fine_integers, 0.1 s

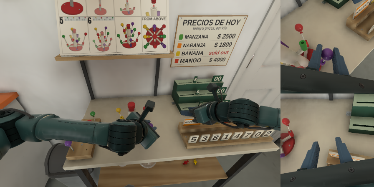R 474 -246 136, 71 29 -64, 38 -93 0, 37. L 415 -73 126, 62 -45 -65, -74 -60 -30, 24. Base. Head -5 35. Camera 117 -7 497, 81 -7 -58, -8 -100 0
47391,-24591,13632,-26515,-5219,-12473,3678,41516,-7297,12604,24096,-13610,12773,2351,0,0,0,-825,6144

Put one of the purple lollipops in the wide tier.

47387,-24583,13632,-26515,-5221,-12472,3678,41601,-7318,12099,24140,-13813,12973,1975,-13,-10,-1,-820,6145
